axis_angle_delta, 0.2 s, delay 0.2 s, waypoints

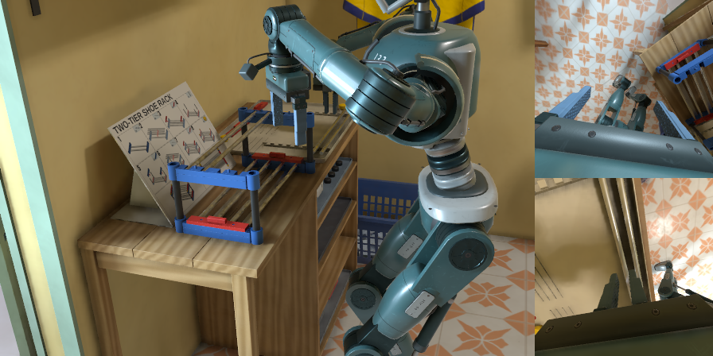R 271 -615 87, 0 0 -100, -98 21 0, 19. L 299 279 352, -1 0 -100, 48 -88 0, 110. Base. Camera 146 1434 784, 16 -89 -42, -99 -15 -5

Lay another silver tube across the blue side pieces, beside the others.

right position: -0.1 -0.1 -2.7; rotation: -0.65 0.04 -0.76 0.8
left position: 0.0 0.0 0.0
base: 0.0 0.0 0.0
